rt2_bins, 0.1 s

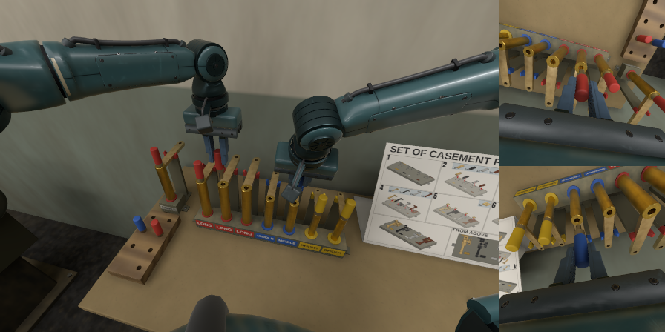R 439 -184 246, 39 -16 -91, 38 92 1, 20. L 510 -5 281, 0 -1 -100, 38 93 -1, 20. Base. Camera 114 -14 576, 76 -12 -64, -16 -99 0

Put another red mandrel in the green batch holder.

0 128 128 128 128 128 128 255 128 128 125 128 128 128 255 128 128 128
